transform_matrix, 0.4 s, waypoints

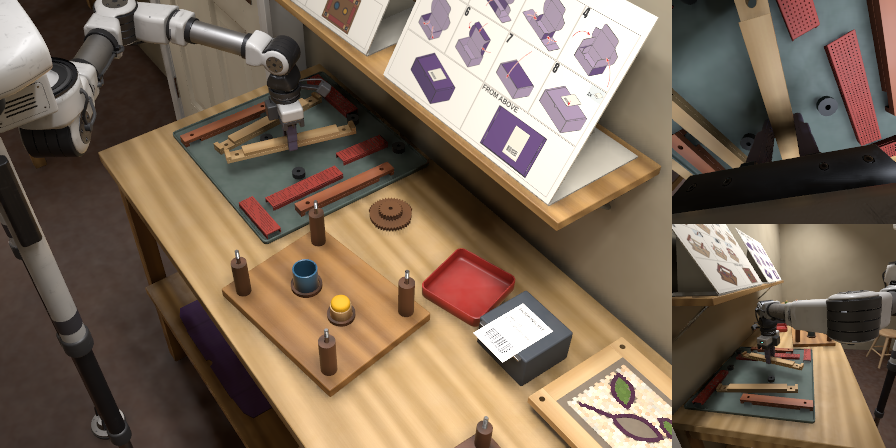R 715 7 859, 0 0 -100, -27 -96 0, 27. Base. Camera 49 -1279 2018, 37 61 -70, 83 -55 -4
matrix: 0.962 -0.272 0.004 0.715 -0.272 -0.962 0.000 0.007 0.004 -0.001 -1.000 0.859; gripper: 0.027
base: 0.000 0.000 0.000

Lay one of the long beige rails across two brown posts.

matrix: 0.791 -0.611 0.001 0.617 -0.611 -0.791 -0.003 -0.105 0.003 0.002 -1.000 0.920; gripper: 0.000
